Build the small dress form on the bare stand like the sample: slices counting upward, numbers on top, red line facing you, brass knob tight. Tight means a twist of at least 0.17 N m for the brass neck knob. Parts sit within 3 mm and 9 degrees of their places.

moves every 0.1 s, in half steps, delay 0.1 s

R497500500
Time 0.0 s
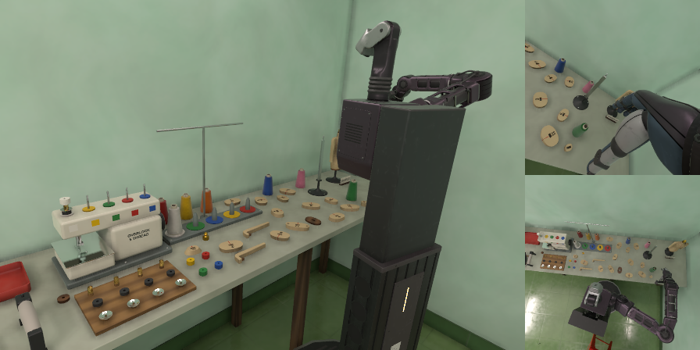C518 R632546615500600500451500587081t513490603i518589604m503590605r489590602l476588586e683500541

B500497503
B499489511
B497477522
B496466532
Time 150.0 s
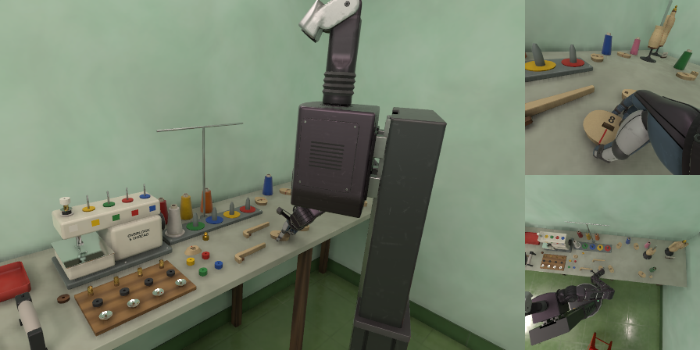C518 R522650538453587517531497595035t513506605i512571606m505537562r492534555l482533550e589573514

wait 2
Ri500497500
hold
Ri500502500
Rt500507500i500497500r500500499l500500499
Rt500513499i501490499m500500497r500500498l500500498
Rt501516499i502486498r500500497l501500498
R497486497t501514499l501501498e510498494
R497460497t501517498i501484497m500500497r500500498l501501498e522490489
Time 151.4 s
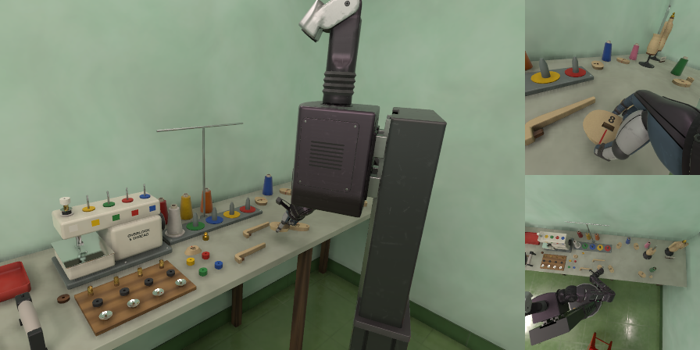C518 R521637537453587517530498595031t513509605i513568605m505537557r492533551l482533546e594571511

R456448501500486497500t501516498m500500498r500500498l500501498
R467468529500476497500
R487478554500468497500
R501482568500464497500m500501499r500501499l500501499
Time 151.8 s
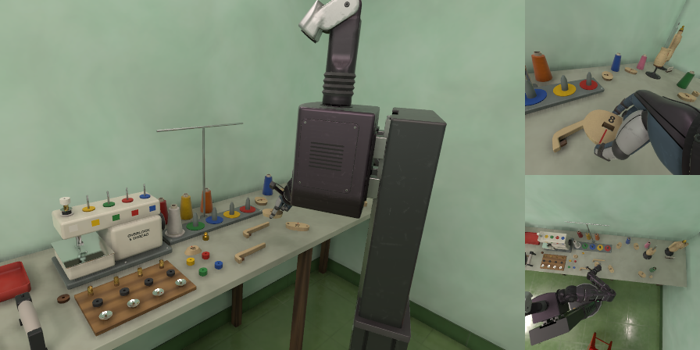C518 R513625538454588512520498598031t513509605i513569605m505537554r492533549l482534544e593568514

R508482567500464497500e512422529
R510484557500470497500e515448511
R507486542500478497500e513474499
R503492519r500501499e507488499
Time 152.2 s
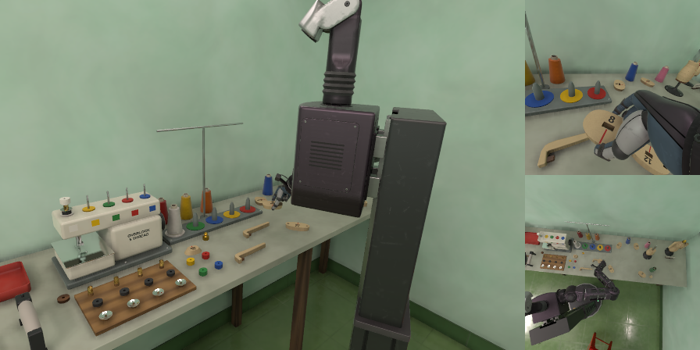C518 R514622551454589500497498600032t513509605i513569605m505538553r492534548l482535543e595553521

hold
R499498498
hold
hold
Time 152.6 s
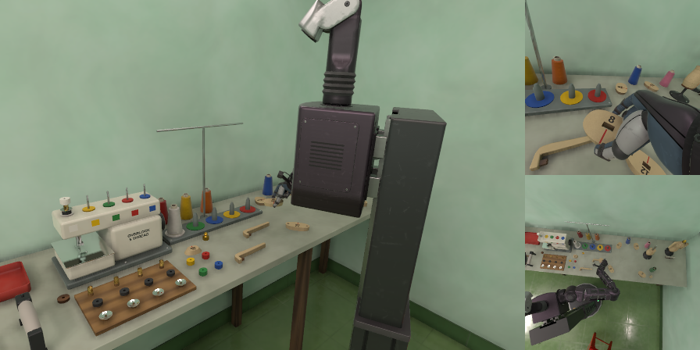C518 R515621553455589498492498600032t513509605i513569605m505538553r492535547l482535543e596552521

B498496500
B495488500
B492480500
B489472500
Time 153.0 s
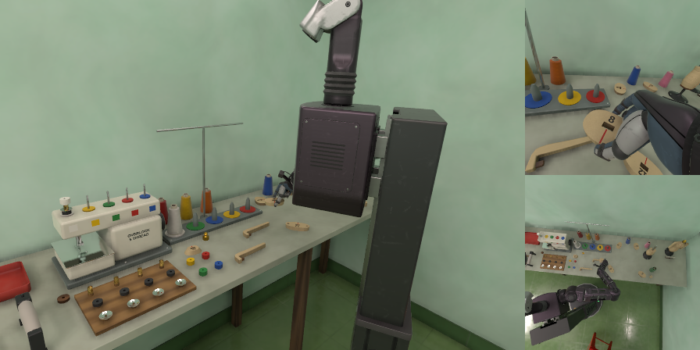C518 R518620556455589498492498600032t513509605i513569605m505538553r492535547l482535543e599552524

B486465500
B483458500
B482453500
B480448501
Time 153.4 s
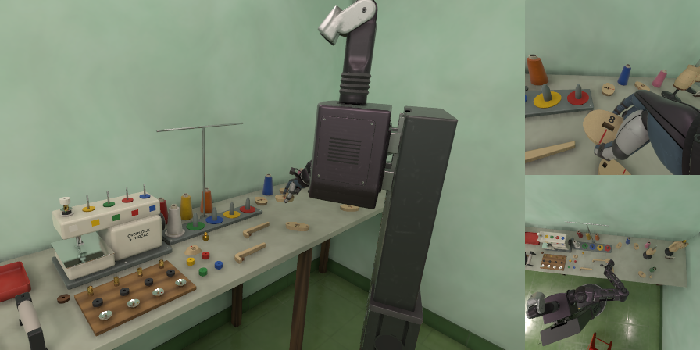C518 R529621568455589498492498600032t513509605i513569605m505538553r492535547l482535543e608552533

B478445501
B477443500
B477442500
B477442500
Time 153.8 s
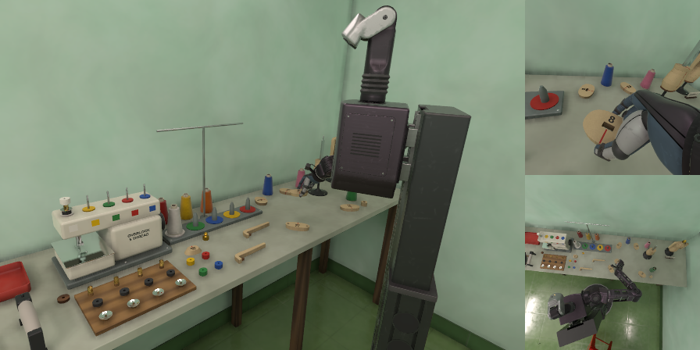C518 R546621586455589498492498600032t513509605i513569605m505538553r492535547l482535543e625552551

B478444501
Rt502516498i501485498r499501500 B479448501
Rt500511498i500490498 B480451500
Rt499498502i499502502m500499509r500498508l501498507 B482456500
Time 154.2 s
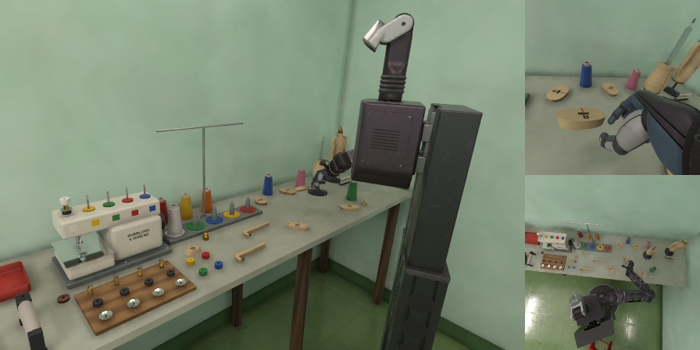C518 R564621604455589498492498600007t514525603i514552603m505538553r491536547l482535543e643552570

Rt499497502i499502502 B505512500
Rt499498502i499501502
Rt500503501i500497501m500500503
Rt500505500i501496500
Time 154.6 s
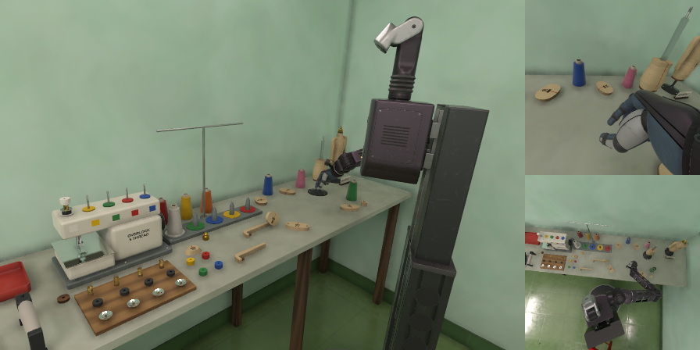C518 R562619601455589499491497600006t513526605i513552606m505537562r492533555l482533550e644552572

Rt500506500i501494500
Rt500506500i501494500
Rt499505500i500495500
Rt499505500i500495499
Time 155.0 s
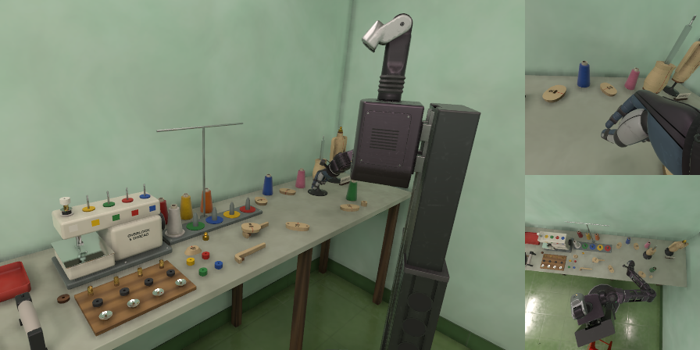C518 R564622605454589498492499600000t513532605i514545606m505536563r492533555l482533550e644552571

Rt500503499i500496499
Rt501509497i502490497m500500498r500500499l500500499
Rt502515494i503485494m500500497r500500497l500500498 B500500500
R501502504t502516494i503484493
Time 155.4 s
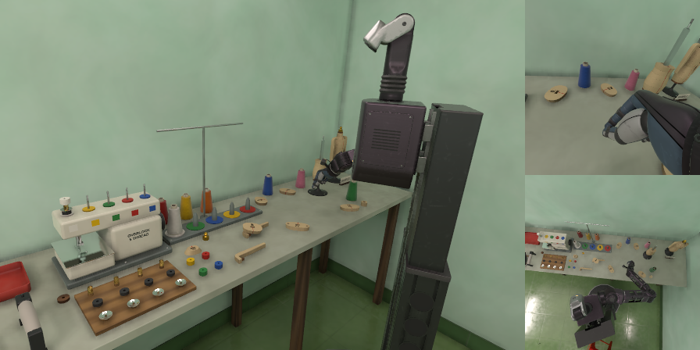C518 R563620603455589498492498600000t512535604i514543605m506536561r492533554l482533549e645552571

Rm500500497r500500498l500500498
Rt502514494m500500497r500500498l501500498
Ri503487494r500500498
R492500491t502512495i502489495l500500499
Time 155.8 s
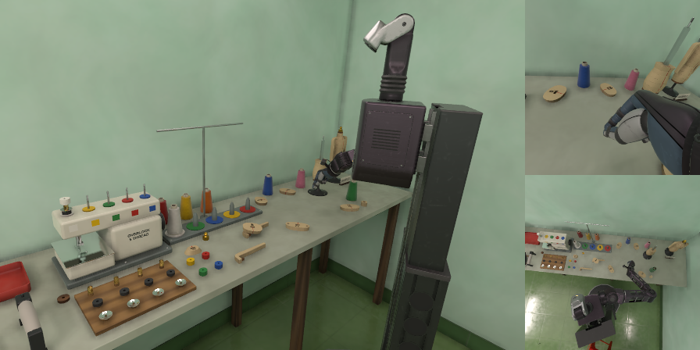C518 R563621604455589498492498600000t511535604i514542605m506536558r492533551l483533547e645552571

R472506471503500503500t501496500i500505501m500500501r500500501l500500501e494540487
R450512446504498505500t501472502i499529503m500500504r500501503l500500502e484566482
R430518423505498506500t500460501i498538501m500500505r500500503l500500503
R418518413505496506500t500465499i499534498l500500503
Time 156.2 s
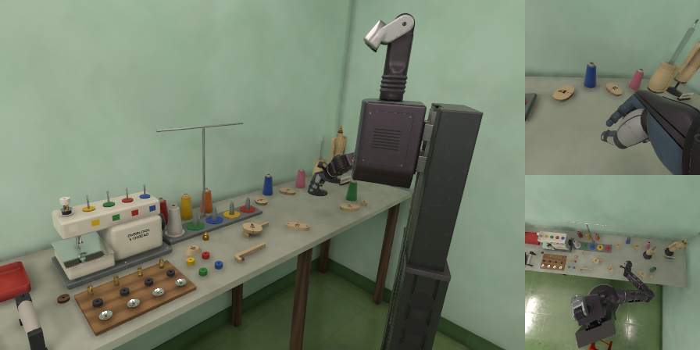C518 R555623595453588500491495600027t512512607i513567608m506536561r492534553l482533548e641563568

R414520411505496506500t500482497r500500502
R414520411507496508500e443598457
R414520408505496509500i500503499e438596448
R414518408505496509500e434588441
